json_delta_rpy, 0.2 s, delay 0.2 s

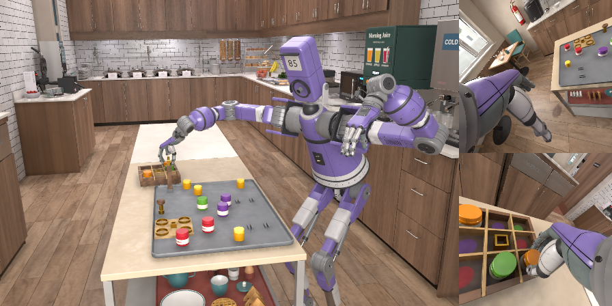R 488 -591 62, 0 0 -100, 44 -90 0, 34, tips 15 22 124, 24 71 125, 6 71 125, -11 43 56. L 389 392 300, 0 0 -100, -100 0 0, 96, tips 15 12 123, 21 -106 124, 4 -106 125, -13 -107 122. Base. Camera 1498 1055 632, -63 -73 -27, -75 66 -2

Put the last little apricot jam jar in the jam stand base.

{"right": {"grip": 0.44, "thumb": {"thumb_x": -0.1, "thumb_y": -4.3, "thumb_z": 0.1}, "index": {"index_x": 0.2, "index_y": 4.2, "index_z": 0.0}, "middle": {"middle_x": 0.0, "middle_y": 4.5, "middle_z": 0.1}}}
